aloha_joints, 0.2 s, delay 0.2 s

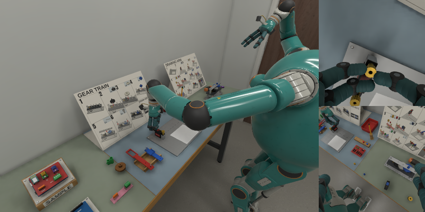R joints 65 91 13 136 -56 90 -48, 286 -200 406, 45 44 -78, 61 -79 -9, 126, tips 0 -75 146, 12 74 147, -12 74 147. L joints 61 72 -47 86 -97 88 -42, 500 398 50, 0 0 -100, 37 -93 0, 3, tips 0 11 129, 12 -15 131, -12 -3 128. Torso joints 467. Base. Camera 31 897 589, 57 -64 -51, -76 -65 -2
[1.059, 1.252, -0.829, 1.504, -1.701, 1.532, -0.740, 0.02, 0.000, 0.011, 0.129, 0.012, -0.015, 0.131, -0.012, -0.003, 0.128, 1.142, 1.592, 0.223, 2.381, -0.985, 1.570, -0.837, 1.00, 0.000, -0.075, 0.146, 0.012, 0.074, 0.147, -0.012, 0.074, 0.147, 0.467, 0.000, 0.000, 0.000]

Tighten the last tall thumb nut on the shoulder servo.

[1.074, 1.270, -0.860, 1.487, -1.682, 1.517, -1.656, 0.00, 0.000, 0.005, 0.126, 0.012, -0.008, 0.128, -0.012, -0.003, 0.127, 1.147, 1.594, 0.216, 2.381, -0.985, 1.567, -0.837, 1.00, 0.000, -0.075, 0.146, 0.012, 0.074, 0.147, -0.012, 0.074, 0.147, 0.467, 0.000, 0.000, 0.000]
